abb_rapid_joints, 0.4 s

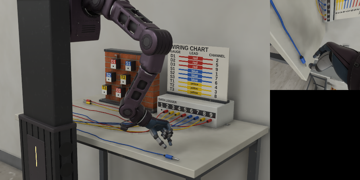R joints -11 71 -85 101 -49 -76 103, 130 -432 54, 6 -64 -77, 100 10 0, 11, tips 13 22 104, 13 56 105, 6 36 62, -8 33 56, -18 33 50. Torso joints 873. Base. Camera -913 -1335 561, 68 70 -22, 72 -70 0
MoveAbsJ [-11.3,70.6,-84.9,101.2,-48.5,-76.3,103.3], vmax, fine, tool0;
g_MoveTo 11.2;
Set_thumb [12.7,22.5,104.2];
Set_index [12.9,56.2,104.9];
Set_middle [5.5,36.4,62.1];
Set_ring [-8.5,33.5,55.5];
Set_little [-17.6,32.7,50.3];
Set_torso [873.0];
Set_base [0.0,0.0,0.0];

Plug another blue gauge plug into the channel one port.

MoveAbsJ [-10.9,67.6,-84.6,95.0,-49.1,-73.7,105.4], vmax, fine, tool0;
g_MoveTo 11.4;
Set_index [13.0,56.7,105.0];
Set_middle [5.5,36.5,62.2];
Set_ring [-8.6,33.9,55.2];
Set_little [-17.3,32.8,50.3];
Set_base [0.1,0.0,0.0];
